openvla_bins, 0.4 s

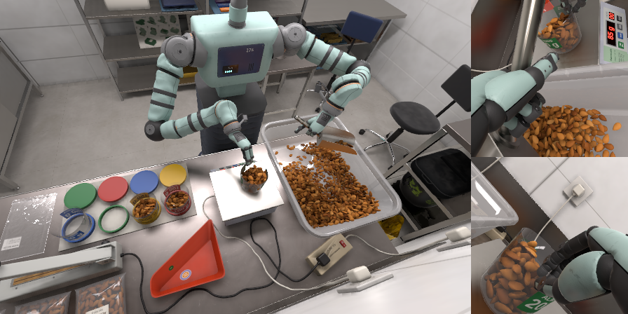R 43 15 791, 17 86 48, 43 37 -82, 1, tips 13 38 103, 18 51 104, 3 52 105. L 275 -84 810, -8 37 93, 53 -77 35, 0, tips 58 -77 68, 19 -38 48, 5 -37 45. Base. Camera 838, 7 -56 -82

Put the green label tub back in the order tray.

129 123 121 128 128 128 0 128 131 126 128 126 127 128 127 128 128 128 128 128 128 128 0 128 128 128 128 128 128 128 128 128 128 128 128
